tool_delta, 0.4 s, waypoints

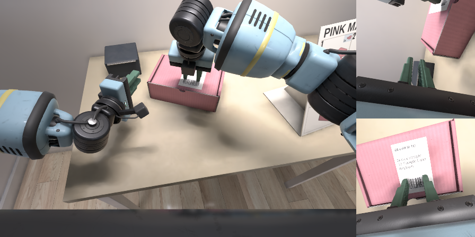R 43 374 413, 8 95 30, 97 0 -26, 30. L -123 349 378, 28 14 95, -4 99 -14, 14. Base. Head 0 56. Camera 1276, 0 83 56, 100 0 0

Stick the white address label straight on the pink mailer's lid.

R492500510500500500500 L500500500 B500500500 E501500
